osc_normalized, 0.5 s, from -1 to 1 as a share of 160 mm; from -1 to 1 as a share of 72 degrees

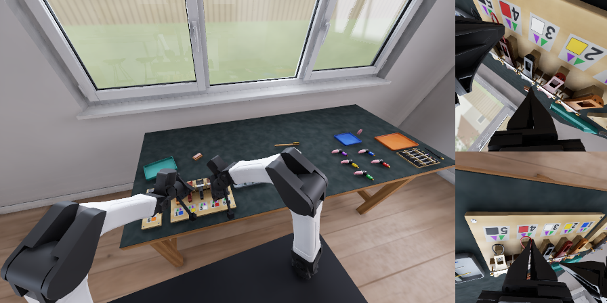R 399 -78 43, 35 29 -89, -1 95 31, 2. L 470 6 73, 67 -43 -61, -9 77 -63, 0. Camera 32 -25 710, 69 -22 -69, -30 -95 0

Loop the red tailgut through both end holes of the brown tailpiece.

[0.026, -0.007, 0.007, -0.001, -0.006, -0.002, 1.00, 0.000, 0.000, 0.000, 0.000, 0.000, 0.000, 1.00]
